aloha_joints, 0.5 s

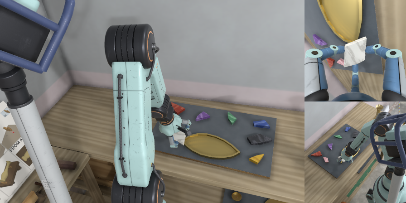R joints -2 11 140 -86 9 -35, 377 -28 74, 34 -14 -93, -45 84 -30, 53, tips 0 -35 140, 30 17 140, -29 17 139. Torso joints 272. Base. Camera -402 -207 900, 74 25 -62, 22 -97 -13
[-0.027, 0.200, 2.441, -1.496, 0.158, -0.603, 0.37, 0.000, -0.035, 0.140, 0.030, 0.017, 0.140, -0.029, 0.017, 0.139, 0.272, 0.000, 0.000, 0.000]

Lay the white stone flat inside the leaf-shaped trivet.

[0.043, 0.269, 2.275, -0.787, 0.334, -0.729, 0.27, 0.000, -0.030, 0.138, 0.023, 0.012, 0.137, -0.023, 0.014, 0.137, 0.272, 0.000, 0.000, 0.000]
